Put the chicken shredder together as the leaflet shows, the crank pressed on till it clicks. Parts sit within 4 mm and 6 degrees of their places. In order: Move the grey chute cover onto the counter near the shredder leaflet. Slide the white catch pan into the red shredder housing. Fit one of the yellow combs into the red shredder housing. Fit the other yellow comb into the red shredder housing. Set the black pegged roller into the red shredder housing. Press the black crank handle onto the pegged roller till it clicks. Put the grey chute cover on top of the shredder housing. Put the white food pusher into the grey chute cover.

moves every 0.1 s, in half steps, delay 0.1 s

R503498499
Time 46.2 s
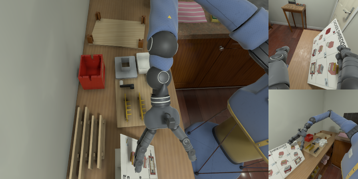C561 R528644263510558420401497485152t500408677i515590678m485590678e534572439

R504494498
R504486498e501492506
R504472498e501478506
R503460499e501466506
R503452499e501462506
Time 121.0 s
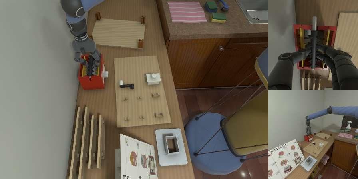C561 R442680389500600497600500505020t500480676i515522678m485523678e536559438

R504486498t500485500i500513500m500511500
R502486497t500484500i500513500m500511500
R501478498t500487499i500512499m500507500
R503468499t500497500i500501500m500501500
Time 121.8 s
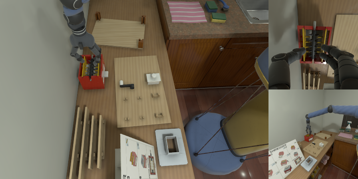C561 R442671389500600497600500505046t500465676i515534678m485533678e537554439

hold
R503498499
hold
hold
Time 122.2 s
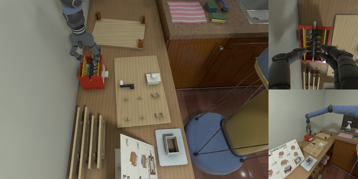C561 R442670389500600497600500505044t500466676i515533678m485533678e537554439

hold
hold
R507480497500506500500
R518464498500514500500
R550460497500538500500e519488541
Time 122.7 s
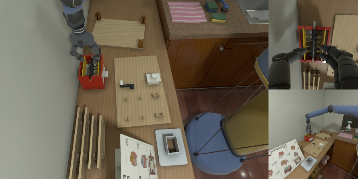C561 R443669389500600497600500503044t500466676i515533678m485533678e538553439

R583468497499562497500e531494569
R594478499499578497500e534506575
R592486498499584497500
R585494494501586496500
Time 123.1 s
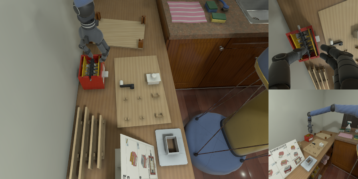C561 R456662389499600497594500465044t500466676i515532678m485533678e544550453

R579498492501584496500
R575500492501584496500e520520539
R572500492499584497500e519520536
R570502491499584497500e517524533
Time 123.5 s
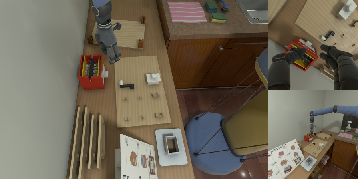C561 R472662388498600498557499418044t500466676i515532678m485533678e550554464

R571506490499584497500e516522530
R568508487501584496500
R563512481499584494500
R554524476498582496500e502508504
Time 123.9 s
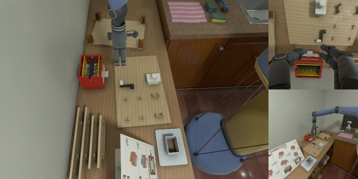C561 R487663387498600499499498400044t500466676i515532678m485533678e554558471

R548534471499582497500e496502495
R528544465501588496500e485518483
R504560462501592496500e474544471
R473574468502594497500e466526454
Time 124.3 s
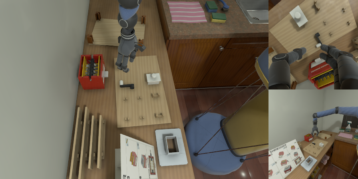C561 R495670381500600499442499419044t500466676i515532678m485533678e553560470

R450574477501594498500e465498444
R449570486501582498500e469510449
R461566491500566500500e476538463
R481554497501540503500
